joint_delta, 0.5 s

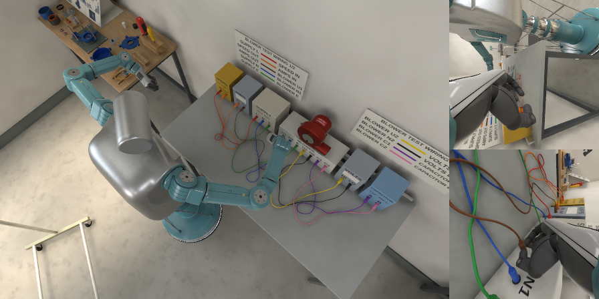R joints 56 51 -57 79 85 -50 -92, 590 -313 50, 57 -17 -80, -2 97 -22, 1, tips 16 38 106, 18 62 108, 7 45 62. L joints 47 95 -63 96 149 -64 -152, 380 424 140, 58 -27 -77, 42 91 0, 13, tips 17 -27 107, 17 -67 108, 6 -44 74. Torso joints 352. Base. Camera 22 -631 1358, 23 35 -91, 68 -72 -11

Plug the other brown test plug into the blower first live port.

R531458500425503473479499t502516489i503484490m500500500 L500498501499499499501501t500500500i500500500m500500500 B500500500
